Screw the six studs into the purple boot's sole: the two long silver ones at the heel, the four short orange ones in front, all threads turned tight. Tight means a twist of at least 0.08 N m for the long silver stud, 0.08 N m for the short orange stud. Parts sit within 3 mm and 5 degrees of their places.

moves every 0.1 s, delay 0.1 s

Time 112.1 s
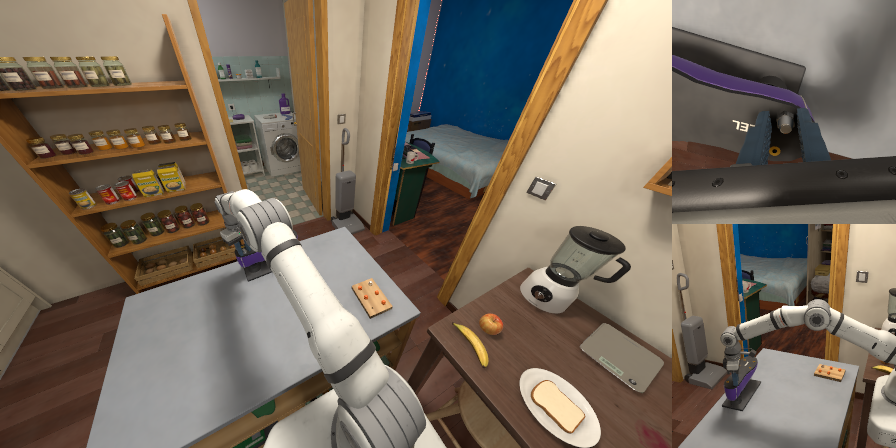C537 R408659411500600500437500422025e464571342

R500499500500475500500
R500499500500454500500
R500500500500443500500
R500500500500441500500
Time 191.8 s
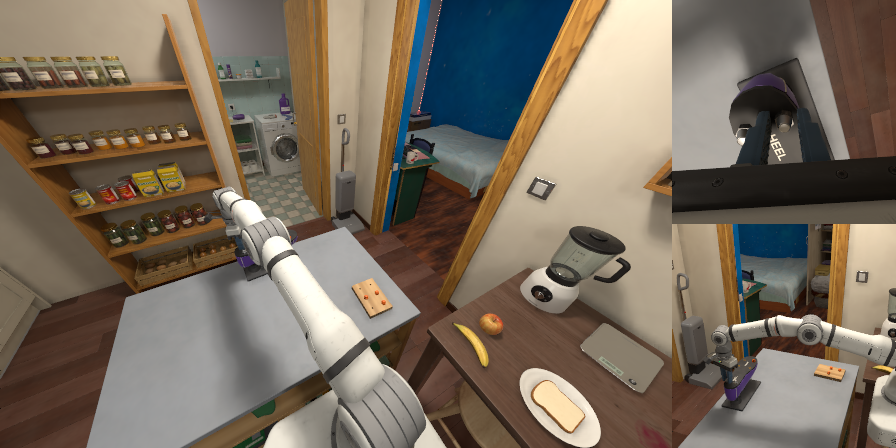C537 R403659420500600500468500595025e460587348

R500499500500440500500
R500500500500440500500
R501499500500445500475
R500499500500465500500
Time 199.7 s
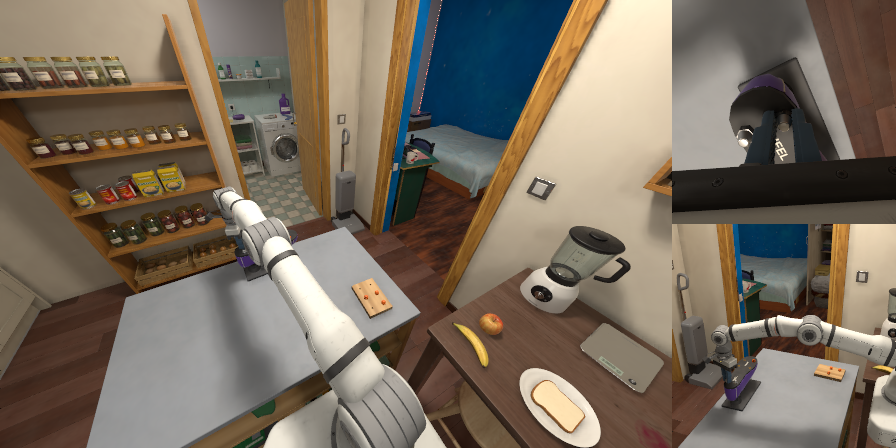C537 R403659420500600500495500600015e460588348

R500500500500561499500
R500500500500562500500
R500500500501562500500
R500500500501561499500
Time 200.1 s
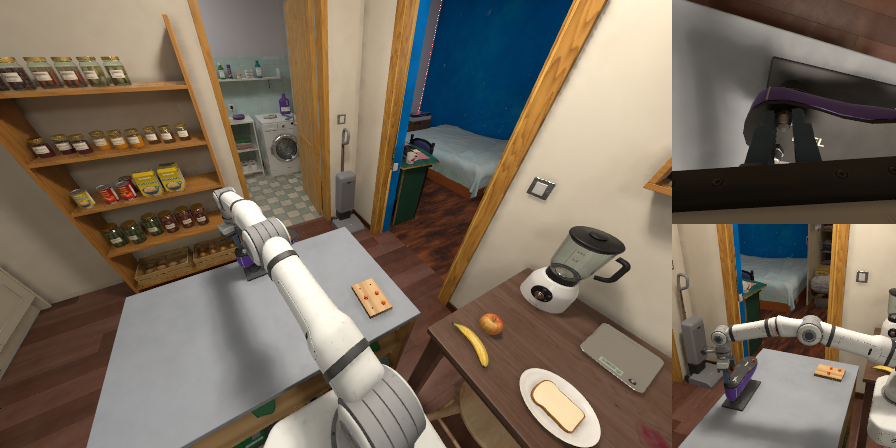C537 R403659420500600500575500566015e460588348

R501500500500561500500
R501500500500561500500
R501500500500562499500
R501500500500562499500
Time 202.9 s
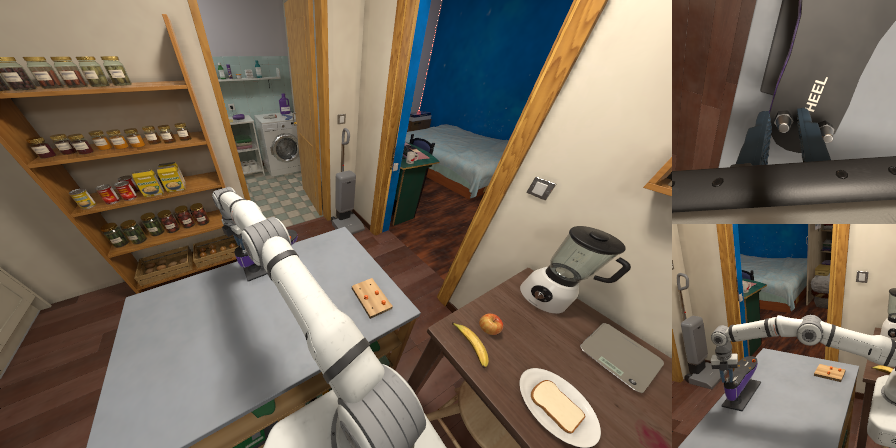C537 R403659420500600500584500446025e460588348

R500500500500443500500
R500500500500443501500
R500500499500443500500
R501500500500443500500
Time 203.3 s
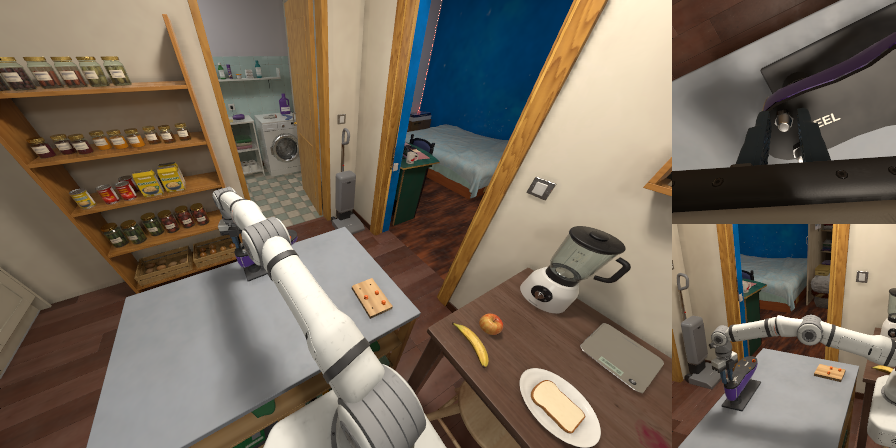C537 R403659420500600500597500526025e460588348

R500500500499443500500
R500499500499443500500
R500500500500443500500
R500500499500443500500
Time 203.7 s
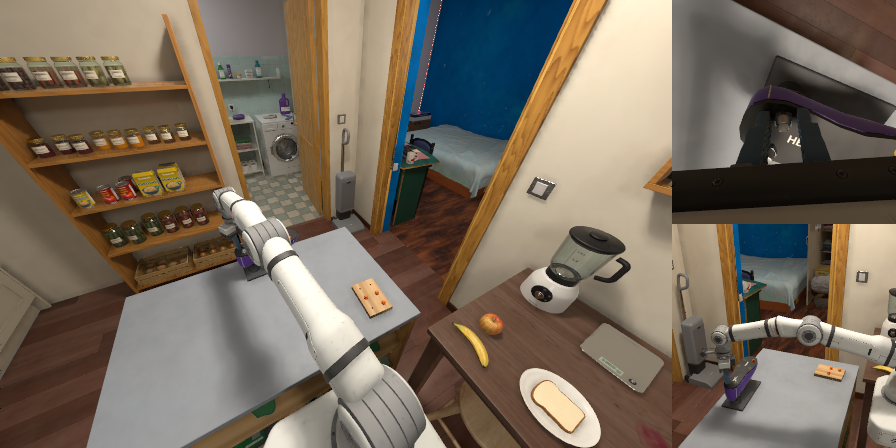C537 R403659420500600500545500589025e460589348

R500499499500443500500
R500499500500446501475
R501500500500466501500
R501500500500487500500
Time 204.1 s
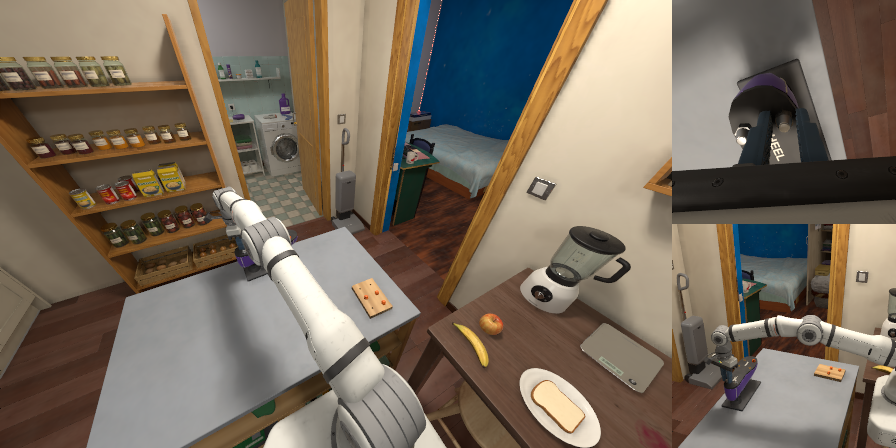C537 R403659420500600500469500595018e460588348

hold
hold
hold
R500499500500524500500
R500499500500547500500
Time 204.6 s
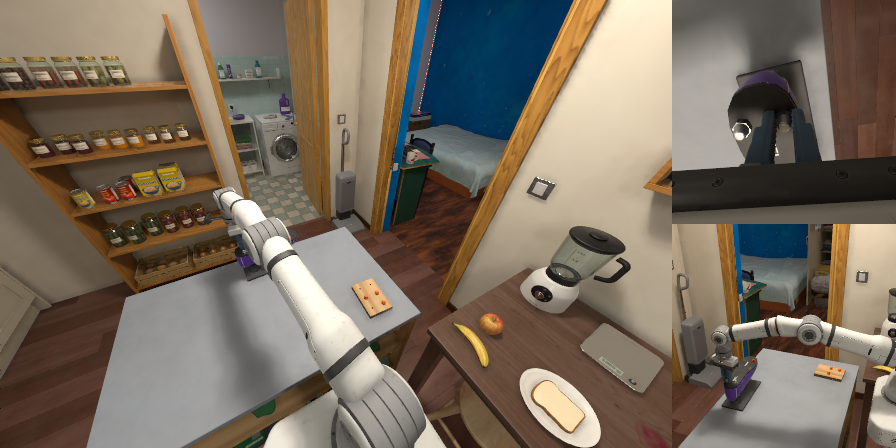C537 R403659420500600500465500594015e460588348

R500499500500556500500
R500499500500557499500
R500499500500558499500
R500499500501557500500
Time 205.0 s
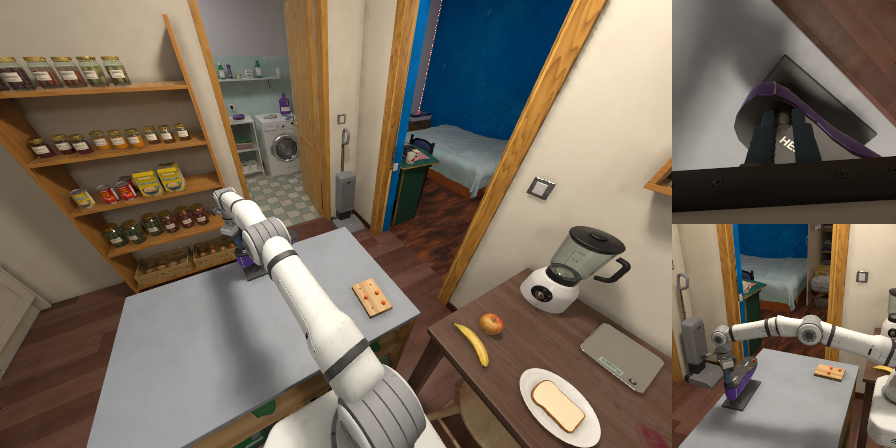C537 R403659420500600500538500593015e460588348

R500499500501557500500
R500499500500557500500
R501499500500558500500
R501499500500558499500
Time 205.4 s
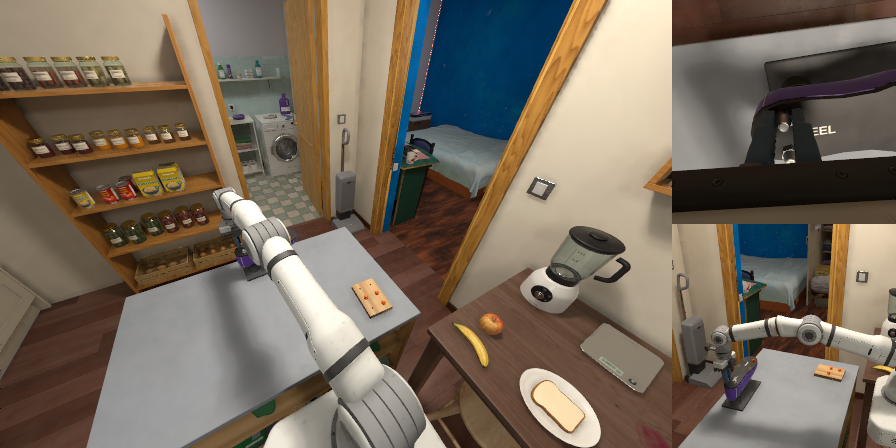C537 R403659420500600500594500534015e460588348

R501499500500557499500
R501499500500557499500
R501499500500557500500
R501499500501558499500
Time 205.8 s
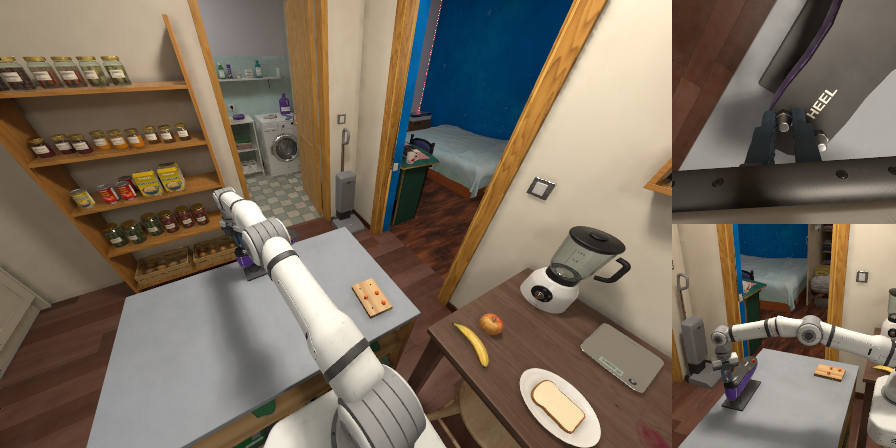C537 R403659420500600500588500452015e460588348

R501499500500558499500
R501499500500556500500
R501499500500550500500
R501499500500544499500
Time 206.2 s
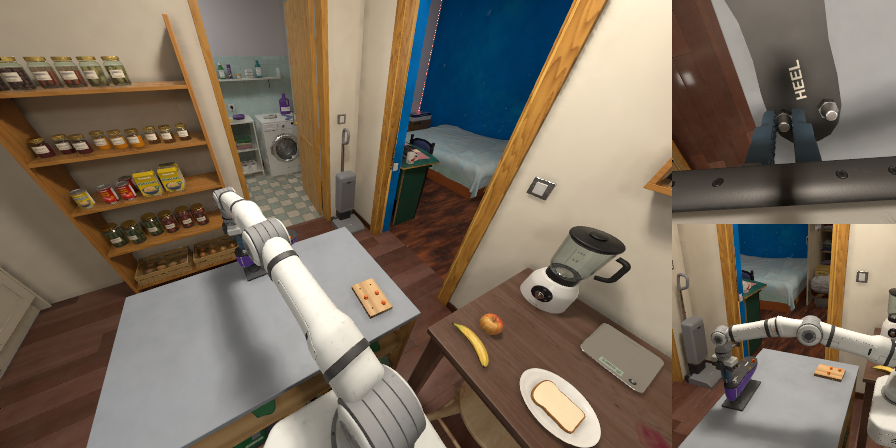C537 R403659420500600500524500403015e460588348

R501499500500536499500
R501499500501530500500
R501499500501523500500
R501499500500516499500
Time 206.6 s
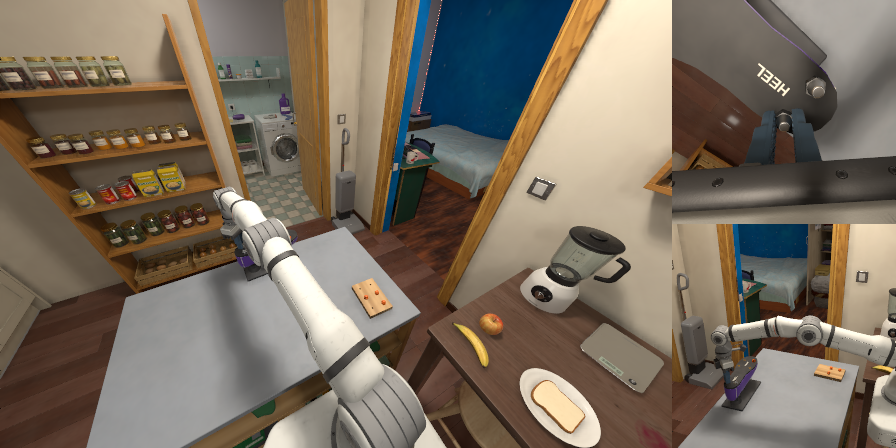C537 R403659420500600500469500405015e460588348

R501499500500509499500
R501499500500504500500
hold
hold
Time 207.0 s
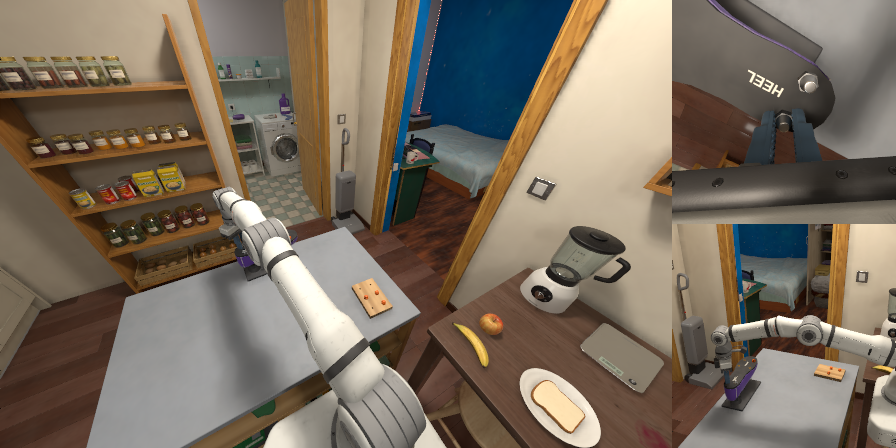C537 R403659420500600500456500410015e460588348

R501499500500501500510
hold
hold
hold
hold
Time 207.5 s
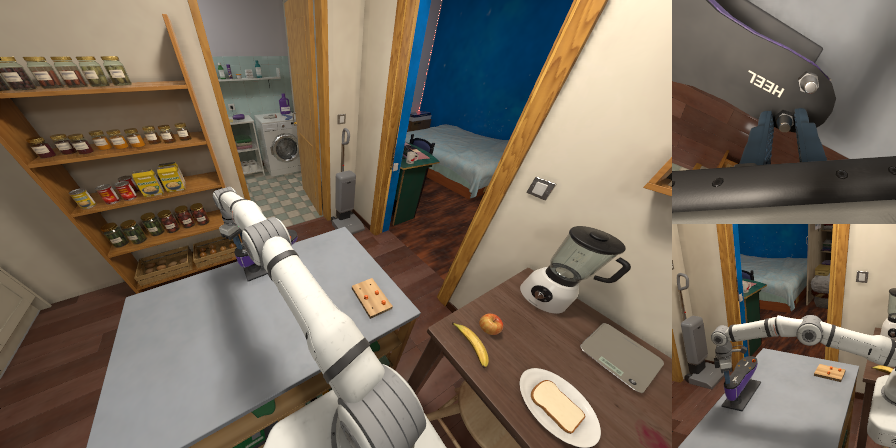C537 R403659420500600500456500410025e460588348

hold
hold
hold
R500490500
R501480499500499500500
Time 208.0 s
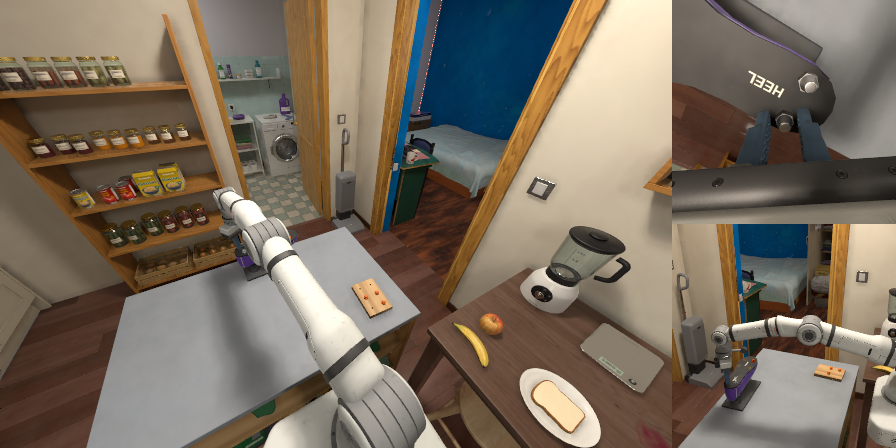C537 R403659420500600500455500411025e460588348

R511474496500493500500
R524476492500487500500
R541483487500481500500
R554491482500477500500
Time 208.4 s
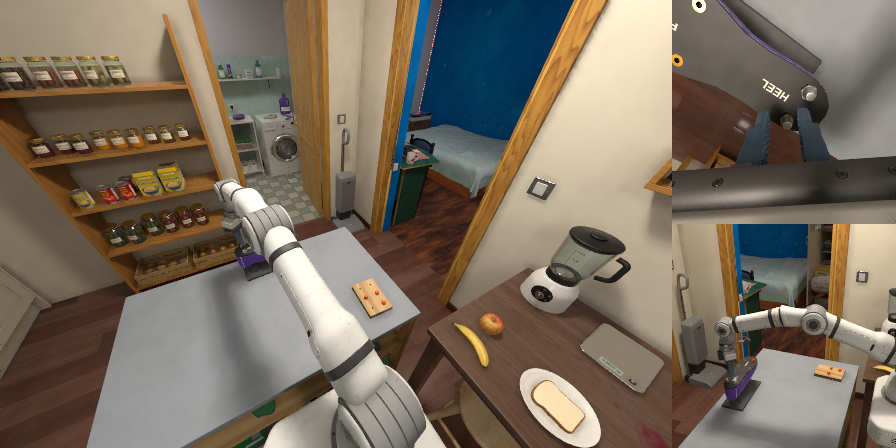C537 R410649418500600500467500405025e464577346

R562498479499475500500
R566502477499474500500
R567507477499473500500
R568509477500473500500
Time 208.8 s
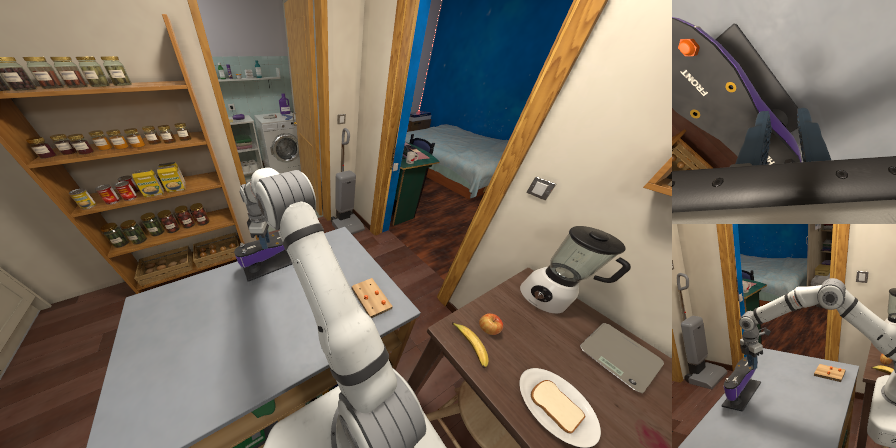C537 R436649410500600500504500400025e478553339

R568512477500473499500
R567513477499473499500
R566514478499473499500
R566515478499473500500
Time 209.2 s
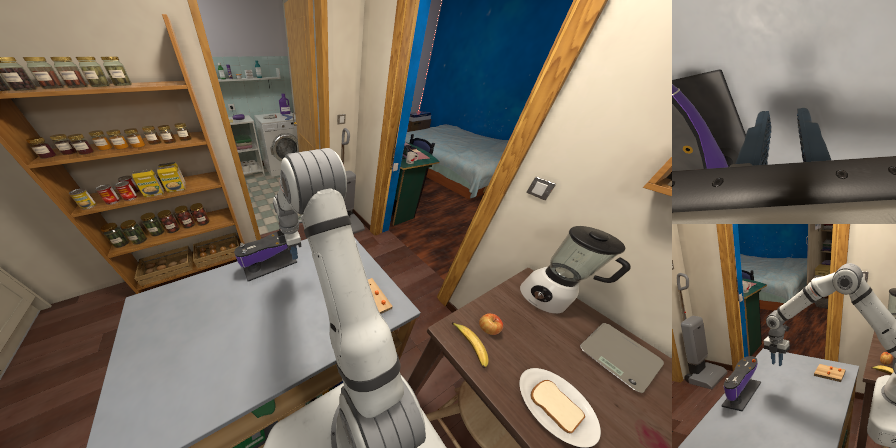C537 R464654400500600500543500410025e492540333

R566517478500473500500
R565518478500473500500
R565520479500473499500
R565521479499473499500
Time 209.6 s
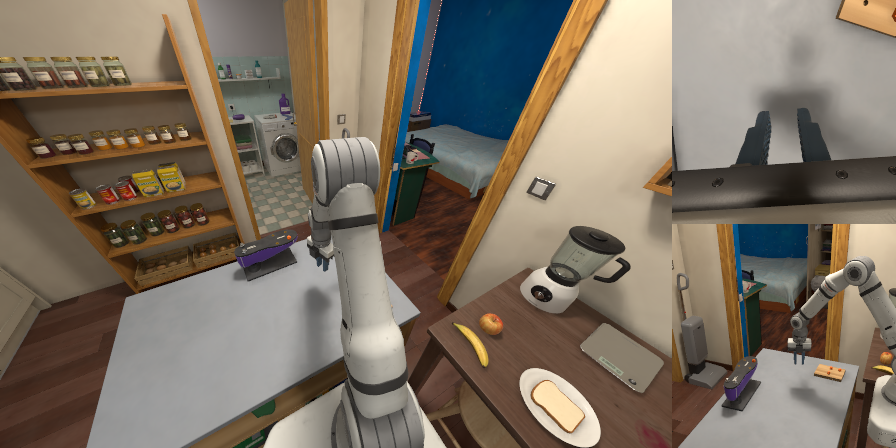C537 R492662391499600500574501433025e505535330

R564523479499473499500
R562525480500473500500
R556527481500475500500
R549527484500477499500
